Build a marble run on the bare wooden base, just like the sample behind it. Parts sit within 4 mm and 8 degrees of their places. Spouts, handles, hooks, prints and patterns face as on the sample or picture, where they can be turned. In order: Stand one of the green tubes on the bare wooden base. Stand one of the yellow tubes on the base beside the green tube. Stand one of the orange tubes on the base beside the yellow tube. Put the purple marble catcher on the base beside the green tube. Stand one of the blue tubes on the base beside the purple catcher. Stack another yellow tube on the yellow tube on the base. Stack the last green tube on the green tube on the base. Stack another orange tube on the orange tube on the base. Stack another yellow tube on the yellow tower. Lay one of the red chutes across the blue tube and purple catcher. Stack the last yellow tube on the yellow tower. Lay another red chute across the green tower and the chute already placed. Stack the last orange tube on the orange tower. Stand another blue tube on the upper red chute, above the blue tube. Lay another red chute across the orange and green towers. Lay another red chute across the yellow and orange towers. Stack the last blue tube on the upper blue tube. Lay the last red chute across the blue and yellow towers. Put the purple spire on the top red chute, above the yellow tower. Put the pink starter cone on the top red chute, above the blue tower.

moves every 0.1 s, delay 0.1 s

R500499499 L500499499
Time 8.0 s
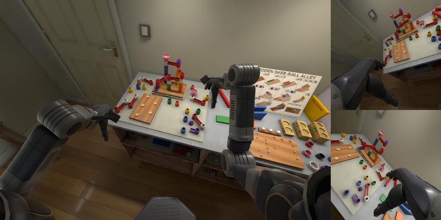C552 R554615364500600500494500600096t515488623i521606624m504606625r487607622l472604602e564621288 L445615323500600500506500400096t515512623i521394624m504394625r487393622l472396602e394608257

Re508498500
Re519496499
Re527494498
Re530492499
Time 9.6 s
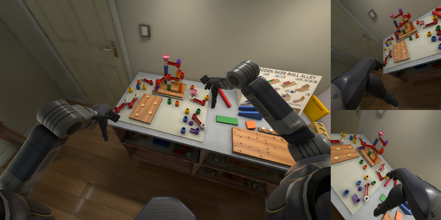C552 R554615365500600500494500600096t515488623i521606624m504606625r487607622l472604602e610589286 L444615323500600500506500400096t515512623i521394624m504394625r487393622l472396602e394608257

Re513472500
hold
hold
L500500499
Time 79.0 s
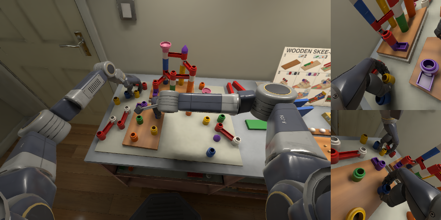C552 R491634351500600501468499595023t516529624i524566625m506567625r489543556l478542551e578573317 L457637391500600500434500425025t516472624i524431625m506432625r490458556l478458551e413587300

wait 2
R501503498t500514496i499493498m500492497 L500500499t501490497m500504498
R501501499500500500500t500499500i500499500m500499500 Li500505499m500505498
R500500499t500498500i500501500m500501500 Lt501488497i500507499m500506498
R501499498t500498500i500503500m500503500 Lt501486496i499508498m500507498
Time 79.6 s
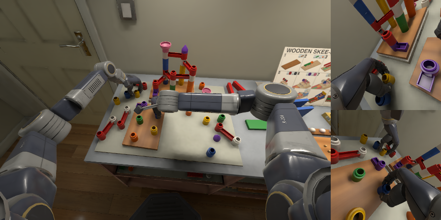C552 R491633351500600501468499595025t516527624i524566625m506568625r489543556l478542551e578573316 L458637391500600500434500425025t516472624i524431625m506432625r490457556l478458551e413587300

R501498498t500498500i500504500m500504500 Lt501482495i499509498m500509498
R500495499t500492500i500508500m500507500r500499502l500499501 L500498499t502480493i498511497m499510497
R500486499i500507500m500507500r500500504l501497503 L500489499t502477492m499511496
R502476499t499495500i500504500m500503500r500499504l501498505e501485502 L501477497t502480494m500509497
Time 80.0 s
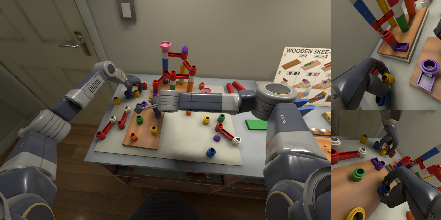C552 R491632351500600501468499595037t516522624i524573625m506574625r490542557l478541552e578572316 L457637391499600500434500425024t516471624i524432625m506432625r490457556l478458551e413586300

R510466498500499500500r501497504 L505465490e490485500
R519461498500498500500r500498504l500500502 L509460480m500509497e485485496
R534471497500497500500r500499505l500500502 L515467467e482492491
R547485497500496500500 L520478458t502479493m499510496e481500486
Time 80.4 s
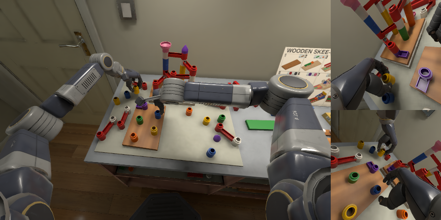C552 R497618350500600501466499594042t515519624i524576625m506576625r490540563l478539556e587563313 L460622385499600501434500425024t516471624i523431625m506432625r490457556l478458551e406582297

R553497497500495500500l500500502 L523487453t502476492i499513497m500512496e483504485
R553505497500495500500r500500501 L523492452t503473490i499514496m500513495e486505486
R553508497499495500500l501500502 L523495451t503472489i498515496e489505488
R552508497499495500500 L523495451e492505490
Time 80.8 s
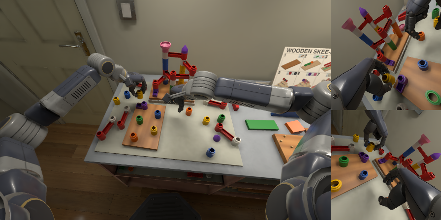C552 R519617350499600501459499591042t515519624i524576625m506576625r490540566l478539558e608563298 L470617366499600501434500425024t516471624i524432625m506433625r490457556l478458551e399583291

R552508497500495499500 L522495451e494504492
R553508497500495499500 L522495451e496503494
R553507498500495500500 L522496453e499503497
R552508498500495500500 L520497456e501504499
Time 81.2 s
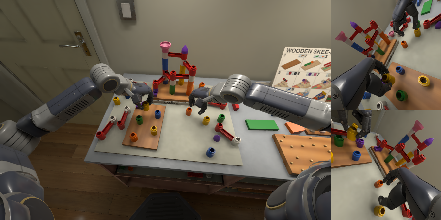C552 R542621349500600501453499588042t515519624i524576625m506576625r490540566l479539559e621563279 L480615345499600501434500425024t516470624i523431625m506432625r490457556l478458551e397585288

R550508497500495500500 L517499462e502503501
R547508497499495499500 L513501470
R539509498499496499500 L509503480
R530509498 L505505489t502475491i499514496m499512496r500500499
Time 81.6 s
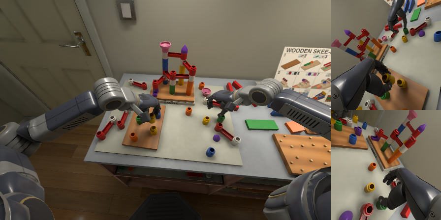C552 R563624349500600500447500585042t515519624i524576625m506576625r490540566l479539559e626566265 L487615330499600501434500425024t516470624i523431625m506432625r490457556l478458551e397587288

R519508499500498500500 L502504495t501481494i499511497m499509497
R510507499
R504504499
hold
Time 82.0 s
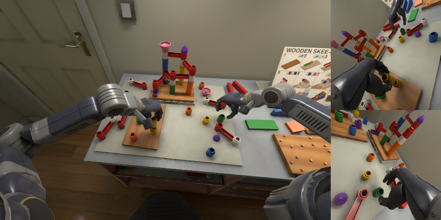C552 R571628349499600500445500583042t515519624i524576625m506576625r490540566l479539559e626569261 L488616329499600500434500425024t516471624i524431625m506432625r490457556l478458551e398587288

hold
hold
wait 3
L498499498
R498499499
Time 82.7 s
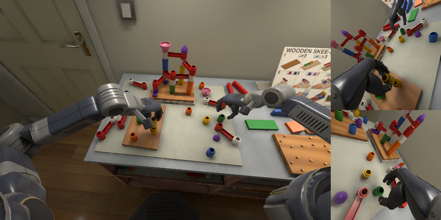C552 R571628349500600500445500583042t515519624i524576625m506576625r490540566l479539559e626569261 L487616328499600500434500425024t516471624i524431625m506432625r490457556l478458551e398587288

hold
hold
hold
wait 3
R500503499 L498505499501500499500
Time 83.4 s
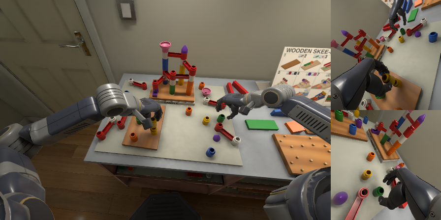C552 R571628349500600500445500583042t515519624i524576625m506576625r490540566l479539559e626569261 L487616328499600500434500425024t516471624i524431625m506432625r490457556l478458551e397587288

R500507499500500499500 L498510499
R499510499 L498511498500500498500
R498512499 L498511499
R499514499 L499510499
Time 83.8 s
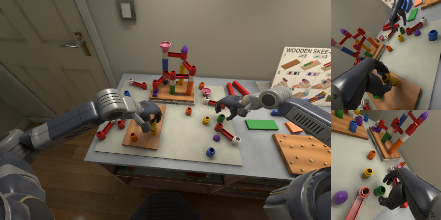C552 R571632349500600500445500583042t515519624i524576625m506576625r490540566l479539559e626571262 L487621328502600501434501425024t516471624i524431625m506432625r490457556l478458551e397591284

R500513499t500502500i500497500m500497500 L499508499501500500500
R500510499t500506500r500500499 L499507499
R500506499t500502500r500501500 L499508499
Rt500503500i499498500m500498500r500501500e500499501 L499510499499500501500t501477492i498512496m500510496
